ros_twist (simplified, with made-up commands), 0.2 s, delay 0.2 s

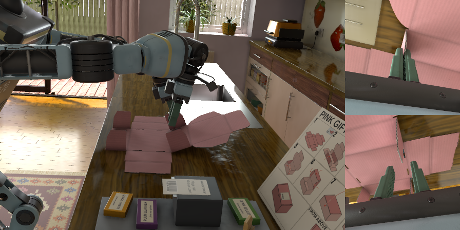R 615 -87 898, -20 0 -98, 0 -100 0, 30. L 632 87 855, 33 10 -94, 3 -100 -9, 2. Base. Camera 542 -1144 1270, 6 95 -32, 100 -5 7

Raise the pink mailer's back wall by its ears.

right_twist: {linear: {x: 0.000, y: 0.000, z: 0.000}, angular: {x: 0.00, y: 0.00, z: 0.00}}
right_gripper: {position: 0.030}
left_twist: {linear: {x: -0.040, y: 0.001, z: -0.001}, angular: {x: -0.04, y: -0.72, z: 0.00}}
left_gripper: {position: 0.000}
cmd_vel: {linear: {x: 0.000, y: 0.000}, angular: {z: 0.00}}
